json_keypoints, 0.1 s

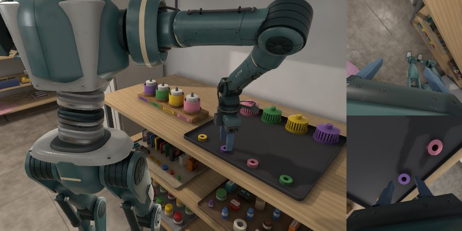R 134 -441 42, -1 -1 -100, -96 -29 1, 54. L 302 285 257, 0 0 -100, 0 -100 0, 110. Base. Camera -576 -379 502, 88 16 -45, 16 -99 -2
{"right": {"points": [134.5, -440.0, 161.7, 169.4, -430.5, 41.4, 98.1, -451.8, 42.0]}, "left": {"points": [302.0, 284.6, 376.9, 301.9, 219.6, 256.9, 302.0, 349.6, 256.9]}, "base": [0.0, 0.0, 0.000]}

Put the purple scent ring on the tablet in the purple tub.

{"right": {"points": [135.5, -440.2, 140.7, 170.4, -430.8, 20.4, 99.1, -452.0, 21.1]}, "left": {"points": [302.1, 284.4, 377.0, 302.1, 219.4, 257.0, 302.2, 349.4, 257.0]}, "base": [-0.1, 0.0, 0.000]}
